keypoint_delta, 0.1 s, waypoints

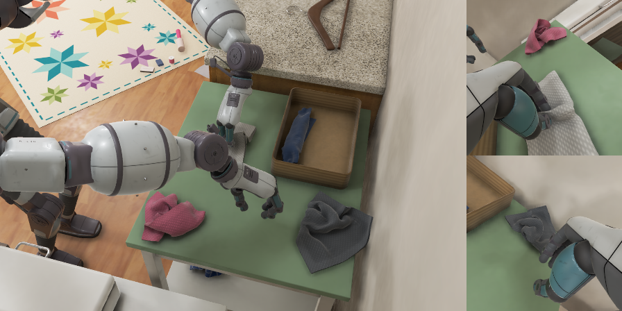R 49 959 652, 0 100 0, 99 0 -15, 34, tips 21 31 153, 30 85 154, 6 85 154. L -20 1042 974, 0 100 2, 25 -2 97, 4, tips 22 -48 151, 29 -71 153, 6 -74 153. Camera 1079, 0 76 65, 100 1 0

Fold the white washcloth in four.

R501500500495500500503501499t500500500i500500500m500500500 L501480500497500495499500504t502482493i500513495m500504498
